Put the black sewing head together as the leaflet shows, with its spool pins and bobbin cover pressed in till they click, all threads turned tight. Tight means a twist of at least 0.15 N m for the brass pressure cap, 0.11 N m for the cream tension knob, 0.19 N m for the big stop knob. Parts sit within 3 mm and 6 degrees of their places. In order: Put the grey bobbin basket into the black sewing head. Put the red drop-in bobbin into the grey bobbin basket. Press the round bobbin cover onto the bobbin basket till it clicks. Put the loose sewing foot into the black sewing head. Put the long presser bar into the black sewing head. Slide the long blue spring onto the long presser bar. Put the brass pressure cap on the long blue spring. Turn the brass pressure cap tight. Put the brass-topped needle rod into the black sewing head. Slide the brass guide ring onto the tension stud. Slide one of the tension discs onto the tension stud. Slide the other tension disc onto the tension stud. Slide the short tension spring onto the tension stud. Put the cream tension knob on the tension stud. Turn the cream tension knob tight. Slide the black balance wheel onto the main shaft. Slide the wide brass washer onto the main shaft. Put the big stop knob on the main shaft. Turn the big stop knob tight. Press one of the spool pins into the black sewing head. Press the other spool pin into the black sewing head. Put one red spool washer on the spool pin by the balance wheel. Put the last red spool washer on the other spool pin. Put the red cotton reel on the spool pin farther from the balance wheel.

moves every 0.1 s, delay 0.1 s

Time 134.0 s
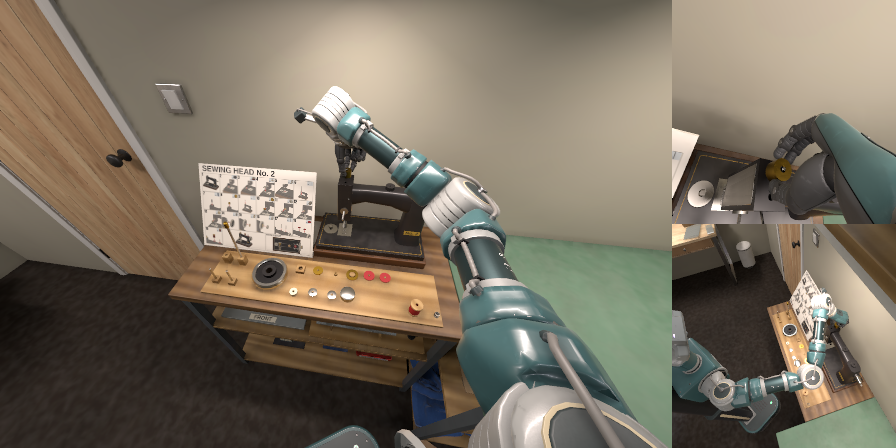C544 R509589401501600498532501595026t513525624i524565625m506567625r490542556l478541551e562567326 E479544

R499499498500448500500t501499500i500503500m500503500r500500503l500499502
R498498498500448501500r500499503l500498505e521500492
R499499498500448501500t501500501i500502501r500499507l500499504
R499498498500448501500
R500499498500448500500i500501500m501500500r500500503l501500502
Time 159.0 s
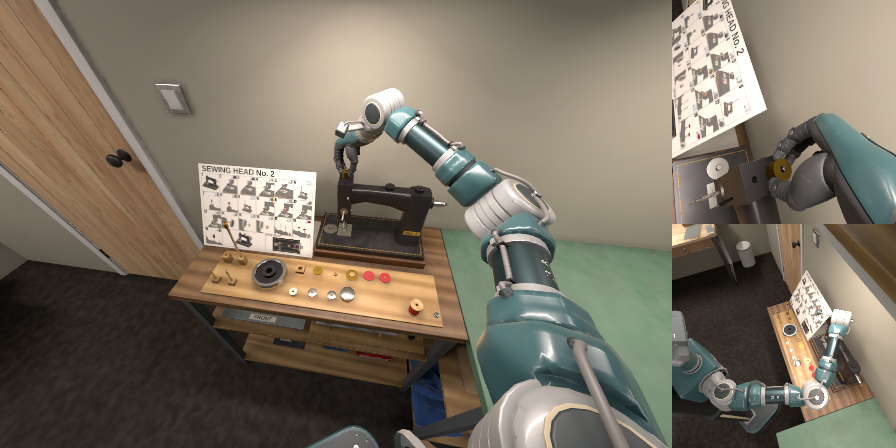C544 R508589401501600498456502590019t515528624i524562626m506563626r490540560l479540554e573563322 E479544

R500499499500552500500l500501498
R500499498501552499500e471492512
R500499498501550499500t501515496i499491497m500490496
R500499498500544499500t500505499i500497499m500497499
R500499498500533499500t500499500i500501500m500501500r500500501l500499501
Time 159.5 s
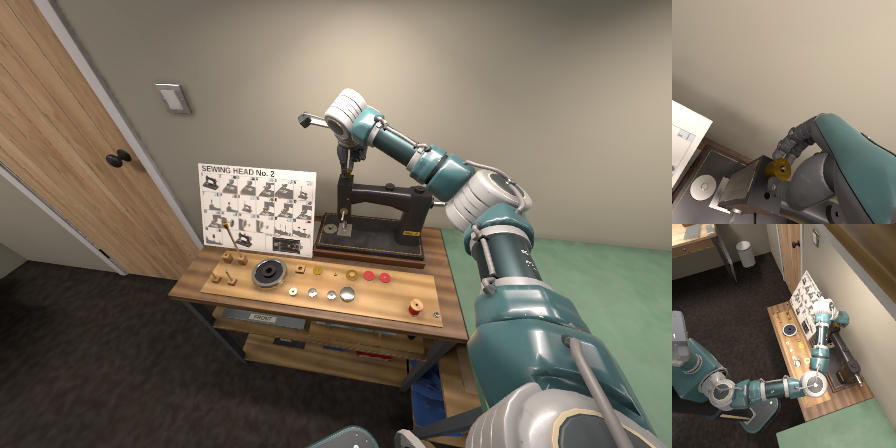C544 R509589401500600499541501591019t515528624i524561626m506563626r490541558l479541552e560560327 E479544

R499499498500508499500t500499500i499501500m500501500
R499499498500484499500t500498500i499502500m500501500
R501499498500464500500t500498500i499502500m500501500
R500499498500454500500t500495500i500507500m500506500r500500501l501500501
R499499498500450500500t500497500i500508499m500507499r500500503l500500502e531503489
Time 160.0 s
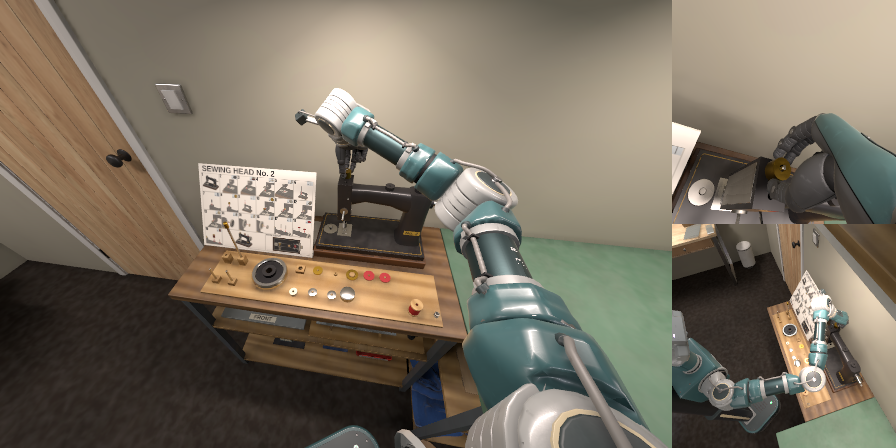C544 R509589401501600499528501596026t515525624i523565626m506566626r490541559l478540553e566562325 E479544

R497499497500449500500t500499500i500504500m500504499r500500504
R498498498500449500500i500501500r500500504l500500502
R499499498500449501500i500499500m500499500
R500499498500449501500r500500502l500500502
R499499498500449501500r499500502
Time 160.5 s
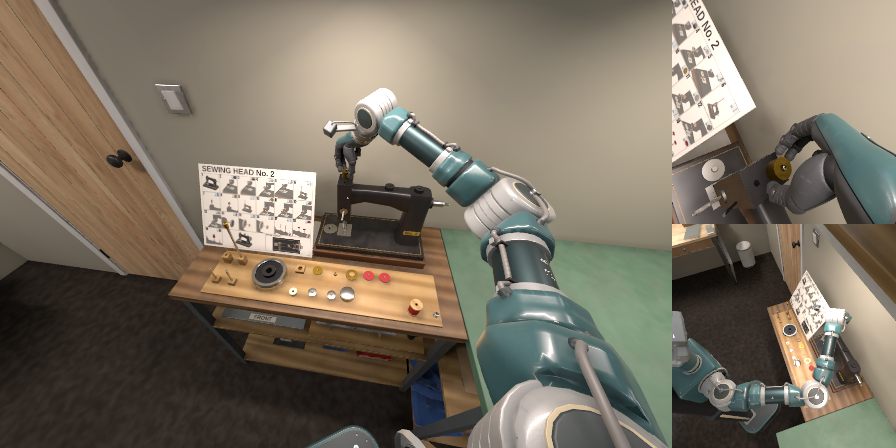C544 R508590401502600498442503582033t515523624i524571625m506571625r490541564l478540556e573563322 E479544

R499499499500449500500l500500502
R499499499500450500500t500503500i500497500m500497500r500499502l501499503
R499499498501457500500t500505500i500495500m500495500
R499499497501466500500t500505500i500495500m500495500
R500499497501480500500t500500499i500495500m500495500
